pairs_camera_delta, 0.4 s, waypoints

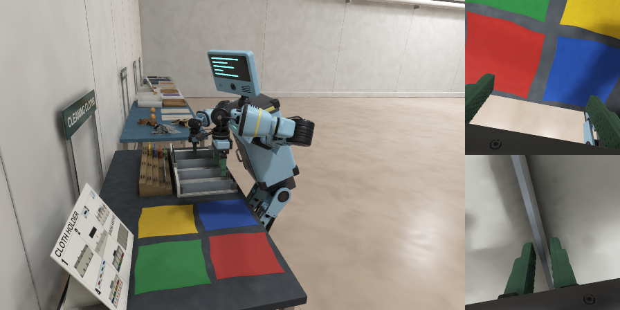R -272 -23 2057, -4 94 34, 25 34 -91, 18. L -51 48 1126, -4 94 34, -24 -34 91, 110. Base. Camera 743, 4 -94 -34

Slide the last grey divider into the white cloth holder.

R: position x=-3 y=-113 z=-60 rotation rx=+0.4 ry=-5.0 rz=-1.8 | L: position x=+0 y=+0 z=+0 | base forward=+0 left=+0 turn_left=+0.0
